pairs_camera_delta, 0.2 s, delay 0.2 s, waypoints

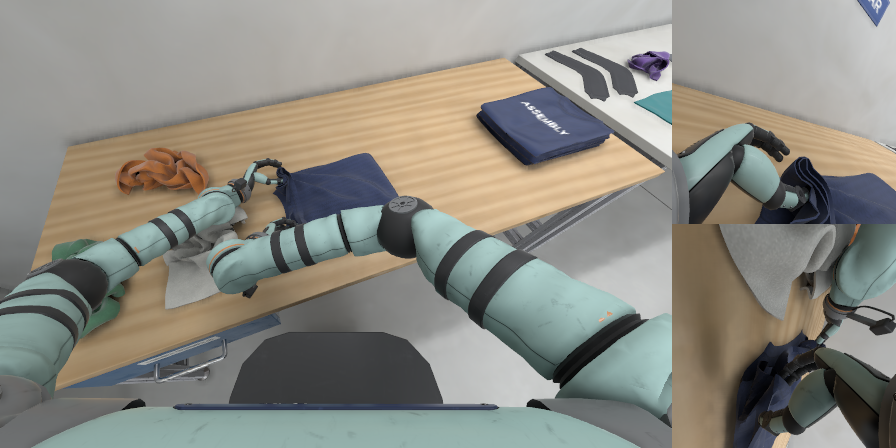R -91 32 597, 74 9 67, -46 -66 59, 46, tips 13 10 104, 17 68 105, 3 68 105. L -161 -149 707, 88 -10 46, 33 83 -45, 46, tips 13 -10 104, 18 -68 106, 3 -69 105. Base. Head 0 53. Camera 1376, 0 -52 -85

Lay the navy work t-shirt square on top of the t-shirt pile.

R: position x=-1 y=+1 z=+0 grip=-1 thumb thumb_x=+0 thumb_y=+0 thumb_z=+0 index index_x=+0 index_y=+0 index_z=+0 middle middle_x=+0 middle_y=+0 middle_z=+0 | L: position x=-1 y=-1 z=-1 rotation rx=-0.5 ry=-0.7 rz=+0.4 grip=-1 thumb thumb_x=+0 thumb_y=+1 thumb_z=+0 index index_x=-1 index_y=-1 index_z=-1 middle middle_x=+0 middle_y=+0 middle_z=+0 | base forward=+0 left=+0 turn_left=+0.0
